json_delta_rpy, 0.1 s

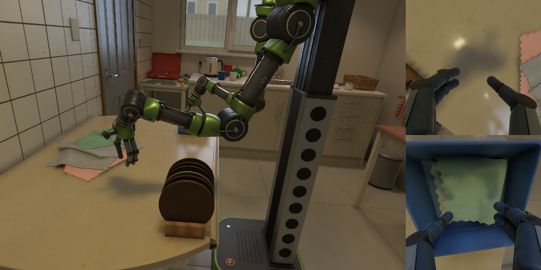R 415 -407 853, -11 2 -99, -99 -6 11, 74, tips 0 -46 146, 12 44 147, -12 45 147. L 618 299 903, 0 0 -100, 77 -64 0, 50, tips 0 34 145, 12 -33 147, -12 -33 147. Base. Camera 305 1119 1342, 3 -93 -36, -100 -6 6

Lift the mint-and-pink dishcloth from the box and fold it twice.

{"right": {"position": {"x": -0.5, "y": -3.4, "z": -7.1}, "rotation": {"roll": -0.2, "pitch": -1.4, "yaw": -1.3}, "grip": 0.60}, "left": {"grip": 0.40}}
